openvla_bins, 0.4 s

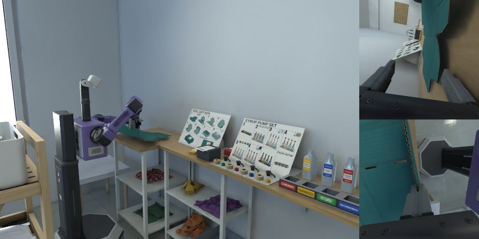R -385 65 2167, -15 99 3, -70 -8 -71, 3. L -355 61 2537, 61 20 -77, -3 97 23, 94. Base. Camera 602, 0 -98 -19

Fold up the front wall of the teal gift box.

115 96 123 133 147 125 14 128 128 128 128 128 128 255 128 128 128
